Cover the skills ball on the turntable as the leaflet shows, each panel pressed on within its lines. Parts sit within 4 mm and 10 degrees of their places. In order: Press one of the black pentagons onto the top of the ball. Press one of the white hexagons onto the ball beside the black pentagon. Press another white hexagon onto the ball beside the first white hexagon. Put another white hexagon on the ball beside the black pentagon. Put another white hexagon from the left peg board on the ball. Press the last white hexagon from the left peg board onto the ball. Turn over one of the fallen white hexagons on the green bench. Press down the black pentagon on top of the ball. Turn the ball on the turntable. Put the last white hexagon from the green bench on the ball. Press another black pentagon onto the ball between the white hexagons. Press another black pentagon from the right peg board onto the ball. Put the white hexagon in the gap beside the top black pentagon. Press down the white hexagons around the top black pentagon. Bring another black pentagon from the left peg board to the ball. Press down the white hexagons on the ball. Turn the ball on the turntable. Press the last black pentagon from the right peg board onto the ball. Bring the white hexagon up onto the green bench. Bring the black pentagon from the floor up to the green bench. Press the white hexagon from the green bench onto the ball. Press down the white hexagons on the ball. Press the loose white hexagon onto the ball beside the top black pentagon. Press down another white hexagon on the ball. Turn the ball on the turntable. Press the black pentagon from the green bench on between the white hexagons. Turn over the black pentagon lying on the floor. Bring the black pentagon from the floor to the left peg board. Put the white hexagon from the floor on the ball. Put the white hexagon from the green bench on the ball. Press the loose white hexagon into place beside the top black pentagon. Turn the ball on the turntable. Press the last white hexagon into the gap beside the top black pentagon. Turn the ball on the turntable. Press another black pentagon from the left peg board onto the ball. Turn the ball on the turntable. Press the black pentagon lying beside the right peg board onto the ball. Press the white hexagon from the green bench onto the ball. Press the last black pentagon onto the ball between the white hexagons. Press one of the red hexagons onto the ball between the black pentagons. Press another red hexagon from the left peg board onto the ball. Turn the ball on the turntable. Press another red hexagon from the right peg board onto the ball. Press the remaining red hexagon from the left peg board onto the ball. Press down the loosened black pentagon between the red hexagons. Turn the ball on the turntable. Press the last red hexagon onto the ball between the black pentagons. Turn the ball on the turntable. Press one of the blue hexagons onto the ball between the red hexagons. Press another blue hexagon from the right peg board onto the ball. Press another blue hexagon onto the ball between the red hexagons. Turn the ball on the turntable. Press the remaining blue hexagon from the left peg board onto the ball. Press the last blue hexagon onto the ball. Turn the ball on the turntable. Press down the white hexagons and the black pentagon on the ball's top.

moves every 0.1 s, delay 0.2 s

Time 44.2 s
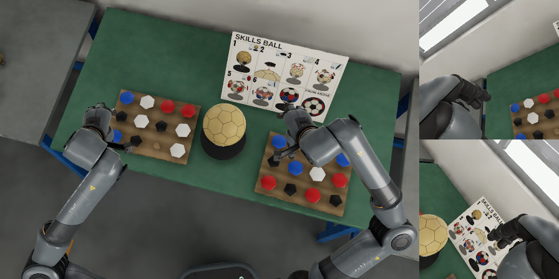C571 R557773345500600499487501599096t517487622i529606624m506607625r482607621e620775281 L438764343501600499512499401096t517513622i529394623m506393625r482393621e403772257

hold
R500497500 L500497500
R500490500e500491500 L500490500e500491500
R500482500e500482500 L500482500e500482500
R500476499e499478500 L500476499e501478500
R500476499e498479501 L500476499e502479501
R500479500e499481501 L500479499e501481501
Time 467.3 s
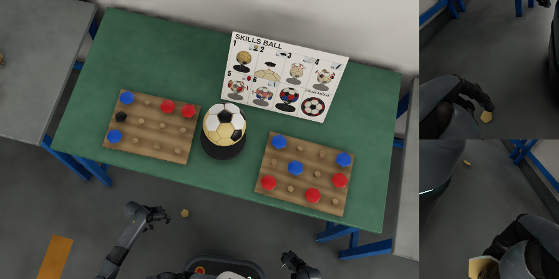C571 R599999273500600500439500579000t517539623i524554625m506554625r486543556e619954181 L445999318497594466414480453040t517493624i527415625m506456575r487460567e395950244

L532541523510515497500
L530543522510515497500
L529545521510515496500
L525544518510515496500
L520540514509515497500
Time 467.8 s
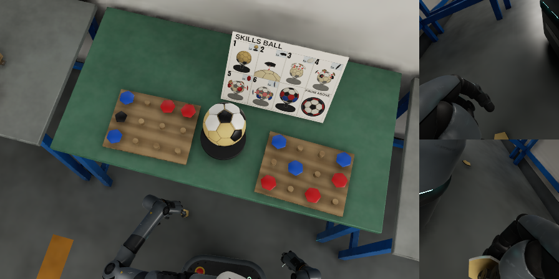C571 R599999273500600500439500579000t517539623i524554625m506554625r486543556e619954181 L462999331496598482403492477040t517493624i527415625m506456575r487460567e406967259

L514535510508512498500
L509529506506509498500
L505522503504506499500
L502515501502503500500
L501508500
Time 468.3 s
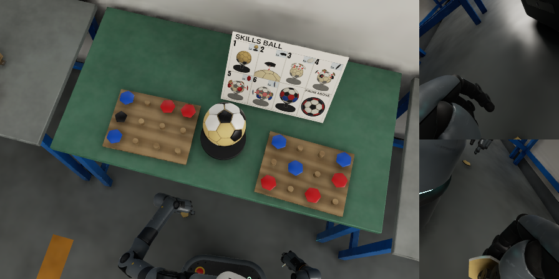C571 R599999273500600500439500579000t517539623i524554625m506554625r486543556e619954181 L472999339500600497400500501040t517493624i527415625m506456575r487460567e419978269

hold
hold
hold
Lt500501500i500498501m500500502
Lt500506500i501492501m500498515
Lt500513500i501488501m500484536
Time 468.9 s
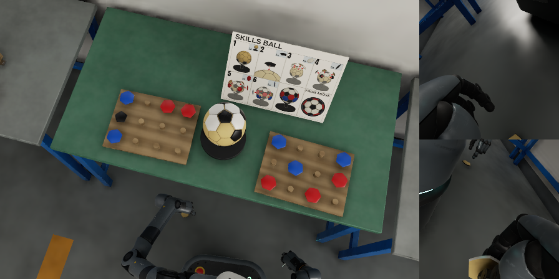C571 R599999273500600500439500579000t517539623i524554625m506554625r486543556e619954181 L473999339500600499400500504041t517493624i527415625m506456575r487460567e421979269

Lt500517498i502483498m500453545
Lt501514498i501489499m500441533
Li501492498m500457513
Lm500477501
Lt500501500m500491500
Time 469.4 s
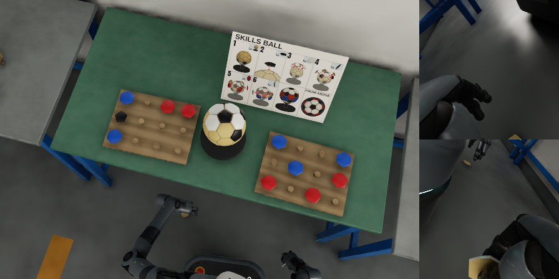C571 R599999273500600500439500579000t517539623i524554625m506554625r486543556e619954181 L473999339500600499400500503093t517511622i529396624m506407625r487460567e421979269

Lm500495500
hold
Lt500497501i500503501m500502500
L500502500t500492502i499508501m500508500
L500504500t500489502i499511501m500512500
L500505500t500489501i499512500m500511500
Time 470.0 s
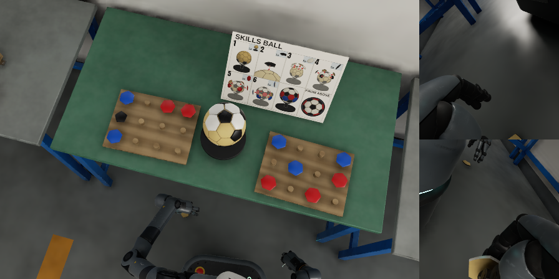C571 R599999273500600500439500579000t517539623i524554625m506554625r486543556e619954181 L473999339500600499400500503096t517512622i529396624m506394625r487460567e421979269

L500506500501499501500t500488500i499511500m500511500
L500505499t499490500i499511500m500512500
L500505499t499490500i499512500m500512500
L500505500t500489500i499510500m500512500
L500505500500499501500t500491500i500505500m500505500
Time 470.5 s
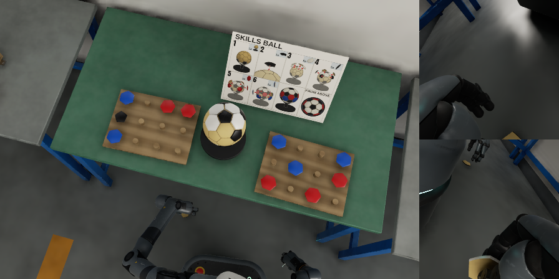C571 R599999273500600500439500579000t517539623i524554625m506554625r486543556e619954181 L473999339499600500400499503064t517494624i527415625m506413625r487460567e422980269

L500505500t500502500i500501500
L500505499t500499499i500504499m500503499r500500499
L500505499i500502500m500503500r500499500
L500505499t500496500i500501500r500500501
L500505500500499501500t500498500i500501500m500501500r500500501
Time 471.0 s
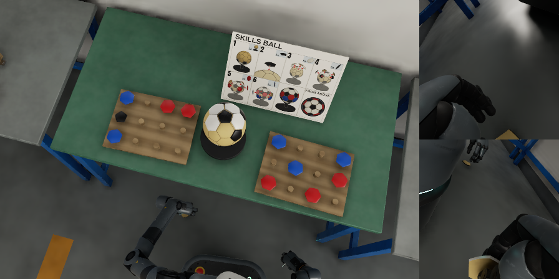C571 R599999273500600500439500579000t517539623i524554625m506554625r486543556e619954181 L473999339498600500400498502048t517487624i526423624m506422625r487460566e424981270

L500504500t500494500i500503500m500503499r500500498
L500502500t500499500i500499500m500500499r500500499
L500501500m500499500
Li500498500r500500501
hold
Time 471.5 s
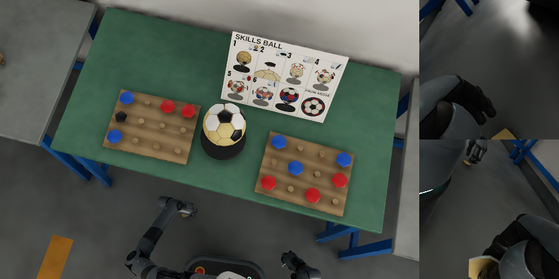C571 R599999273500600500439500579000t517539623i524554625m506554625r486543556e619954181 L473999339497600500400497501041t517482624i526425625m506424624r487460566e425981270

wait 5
L498505499500502500500
L496510499500504501500
L498510500
L500508501
L501507500
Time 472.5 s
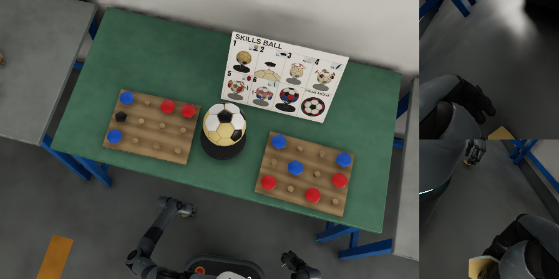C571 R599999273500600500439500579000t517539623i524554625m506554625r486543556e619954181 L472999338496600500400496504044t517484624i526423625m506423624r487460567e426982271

L501505500
L501503501
L500502501
hold
hold
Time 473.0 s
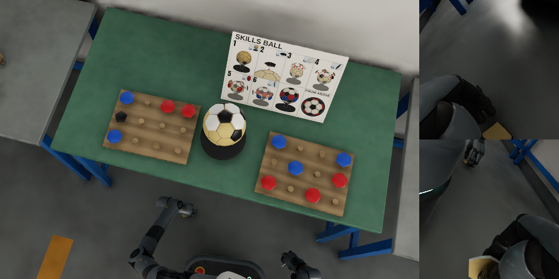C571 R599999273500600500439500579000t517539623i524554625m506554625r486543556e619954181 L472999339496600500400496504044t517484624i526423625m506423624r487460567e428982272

hold
L500501500
L501502500
L501502500
hold
L500502500
hold
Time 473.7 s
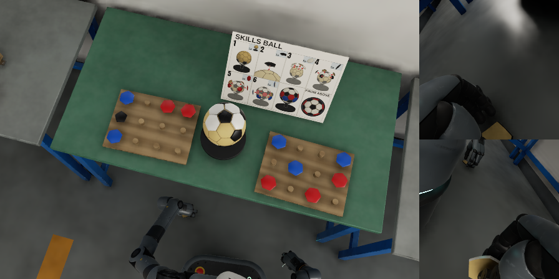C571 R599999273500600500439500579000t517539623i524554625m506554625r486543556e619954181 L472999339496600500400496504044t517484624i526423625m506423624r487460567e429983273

L500502500
hold
L500502500
L500502501
L500502500
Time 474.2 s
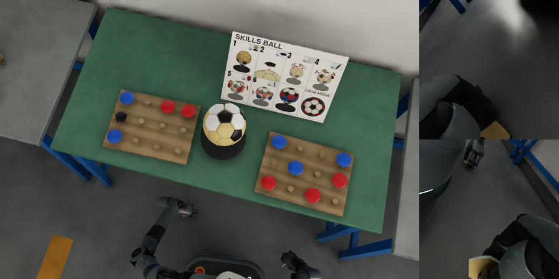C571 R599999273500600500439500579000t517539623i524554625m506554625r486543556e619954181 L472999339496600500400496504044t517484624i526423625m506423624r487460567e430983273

L500502500
hold
L500500500
hold
hold
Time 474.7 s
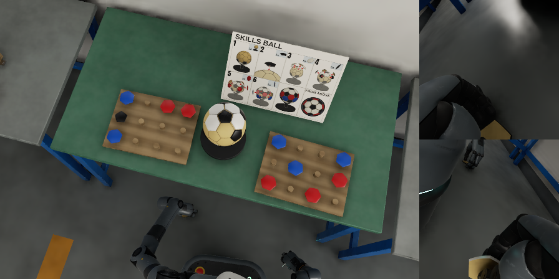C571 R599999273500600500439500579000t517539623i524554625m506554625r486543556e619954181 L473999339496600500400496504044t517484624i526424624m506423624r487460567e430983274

hold
hold
Li500499500
L499500500500500499500
L499501500500500496500
L499501500500500496500
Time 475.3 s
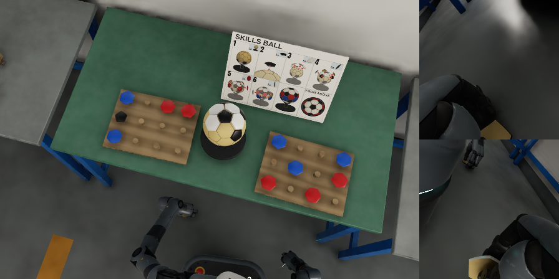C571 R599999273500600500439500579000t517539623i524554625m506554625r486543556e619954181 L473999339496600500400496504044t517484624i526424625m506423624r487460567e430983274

L500500500
hold
hold
Lt500499500
Lt500497500i500502500m500503500
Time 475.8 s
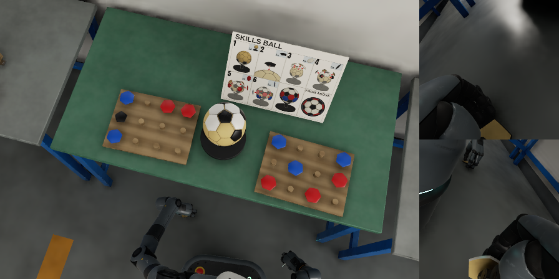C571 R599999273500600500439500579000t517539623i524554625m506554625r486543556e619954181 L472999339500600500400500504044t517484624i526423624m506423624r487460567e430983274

L499500500i500501500m500501500
L498500500t500492499i500503500m500503499r500500498
L497501500t501489498i500505499m500504499r500500497
L497501500t500493499i500504500m500503500
L497500500t501493499i500504500m500504500r500500497
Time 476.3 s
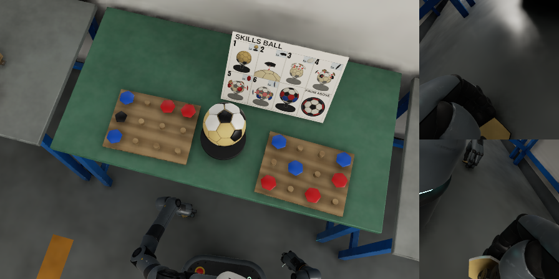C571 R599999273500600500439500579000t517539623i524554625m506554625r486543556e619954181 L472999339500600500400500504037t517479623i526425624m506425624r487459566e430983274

L497499500t500494500i500504500m500504500r500500497
L497499500t500494499i500504499m500504499
L498499500t500495499i500504499m500504499r500500497
L497498500t500496499i500504499m500504499
L497498500i500503500m500503500r500499497
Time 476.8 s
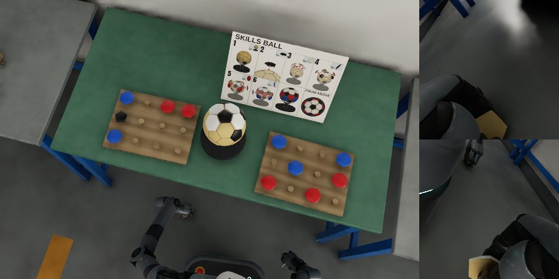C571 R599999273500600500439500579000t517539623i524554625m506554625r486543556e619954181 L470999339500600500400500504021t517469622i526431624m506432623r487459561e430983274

L497498500t499506502i500498501m500499501r500500507
L497498500t499503502i500502501m500503501
L497498500t500501502i499507501m500502501
L497498500i500503501m500503501
L498498501t500496500i500504500m500504500
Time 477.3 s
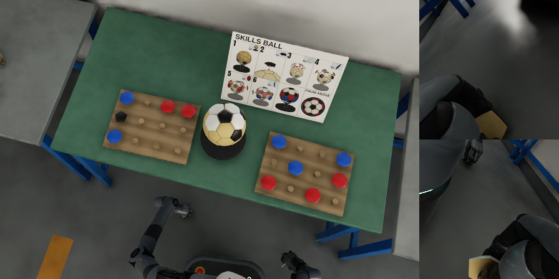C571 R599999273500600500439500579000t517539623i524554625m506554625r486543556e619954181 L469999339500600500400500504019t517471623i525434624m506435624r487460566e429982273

L498499501t500495500i499506500m500504500
Li499506500m500505500
Lt500496500m500504500
Lt500499499i500502499m500501500
Lt500494498i500504499m500502499r500500499
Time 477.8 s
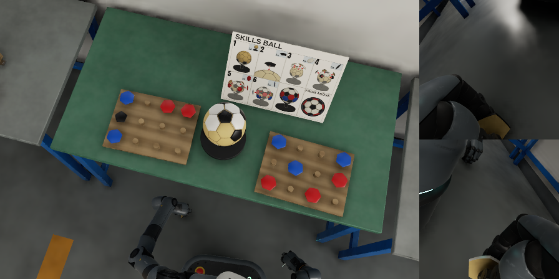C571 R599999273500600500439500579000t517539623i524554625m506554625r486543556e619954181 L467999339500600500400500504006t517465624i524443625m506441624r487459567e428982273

Lt500496500i500505500m500504500r500501500
Lt500498501
Lt500503501i500501500m500499501
Lt500498499i500502499m500499500
Lt501493497i500503498m500501498r500500498
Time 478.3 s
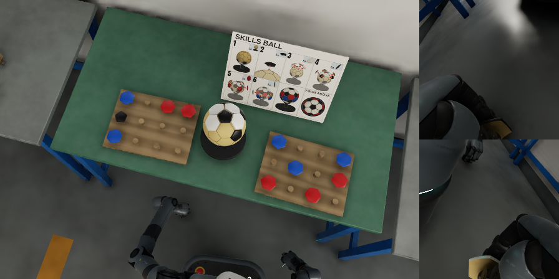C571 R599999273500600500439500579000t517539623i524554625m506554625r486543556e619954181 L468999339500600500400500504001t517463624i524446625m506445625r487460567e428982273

Lt501489496i500504498m500504497r500500497
Lt501491497
Li500505498m500504499r500500497
Lr500500497
Lm500503499r500500497
